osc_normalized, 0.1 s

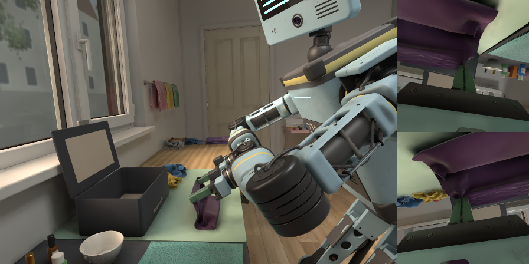R 505 -59 86, 87 -1 -48, 1 100 0, 2. L 509 115 92, 88 -2 -48, 3 100 0, 2. Base. Camera 390 794 389, 14 -98 -14, -99 -13 -5

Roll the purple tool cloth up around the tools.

[-0.029, 0.002, 0.001, -0.003, -0.065, -0.001, 1.00, -0.033, -0.005, 0.005, 0.004, -0.056, -0.004, 0.90, 0.000, 0.000, 0.000]
